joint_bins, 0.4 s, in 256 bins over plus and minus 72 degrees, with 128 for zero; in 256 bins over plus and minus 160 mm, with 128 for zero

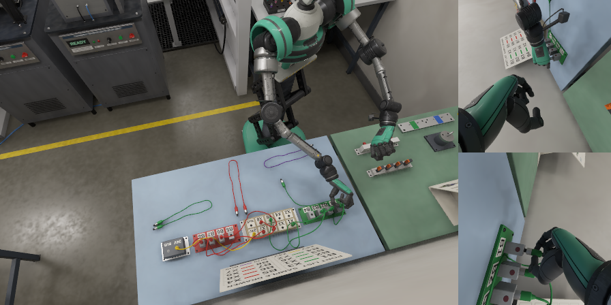R joints 46 32 -60 54 -35 -29 37, 697 -353 920, 56 -69 -46, 81 56 16, 1, tips 17 37 105, 18 60 108, 6 45 62, -10 43 56, -22 42 50. L joints 64 10 -66 60 71 -26 -86, 670 -101 1064, 85 -15 -50, 18 98 1, 15, tips 17 -26 106, 17 -68 108, 6 -43 74, -10 -40 66, -21 -39 59. Torso joints 383. Base. Camera 637 -899 2021, -38 27 -88, 62 78 -3

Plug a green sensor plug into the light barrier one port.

127 126 129 125 123 129 132 0 130 135 123 130 122 123 128 128 128 128 128 128 128 128 129 128 128 128 128 128 128 128 39 128 128 128 128 128 128 128 128 128 128 128 128 128 128 128 128 128 128 128
